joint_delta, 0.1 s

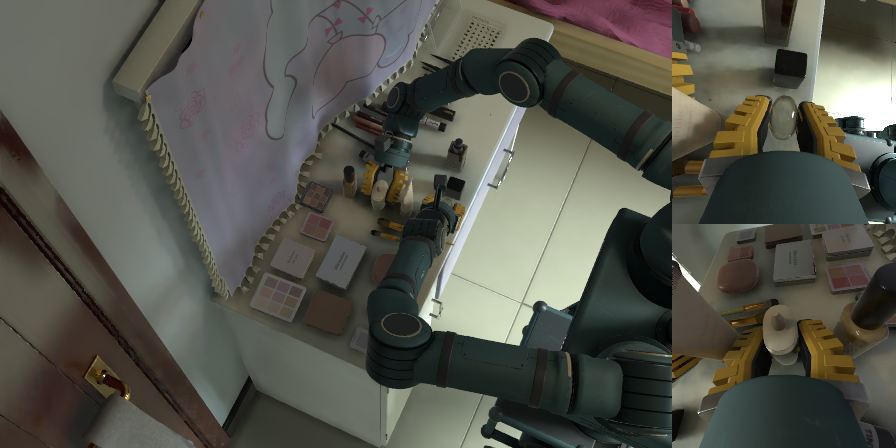R joints 14 80 -7 61 49 69 38, 619 -111 779, -8 88 -47, 100 9 0, 26. L joints 17 83 35 101 99 -11 -17, 486 -134 784, 2 -69 -72, -100 -4 0, 25. Torso joints 139. Camera 266 666 2525, 21 -35 -91, -90 -43 -4

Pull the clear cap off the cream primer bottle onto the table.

R501502501499500497494518 L503517495487497503490524
